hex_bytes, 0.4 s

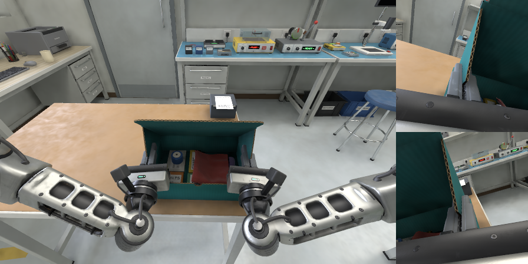R 136 342 327, 8 -5 100, 100 6 -8, 3. L -131 341 334, -4 -6 100, 100 -6 4, 3. Base. Head 0 40. Camera 473, 0 64 77, 100 0 0

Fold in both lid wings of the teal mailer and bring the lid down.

7FE8097F88067FB7FCF12800800800800800800F51800800800800800
